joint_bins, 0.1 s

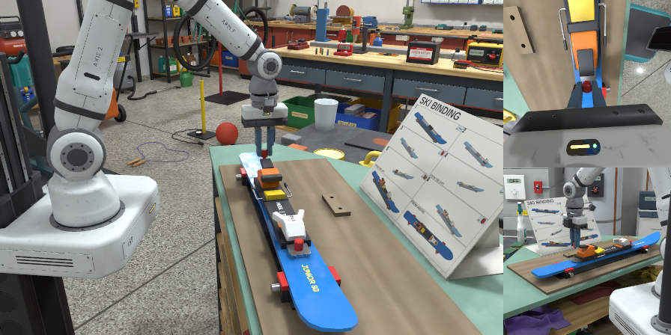R joints -29 16 117 -1 47 103, 451 211 1013, 1 -1 -100, -96 -28 -1, 17. Torso joints 516. Camera 528 -809 1411, -10 91 -40, 99 11 0

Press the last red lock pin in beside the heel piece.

128 130 130 128 124 128 0 128
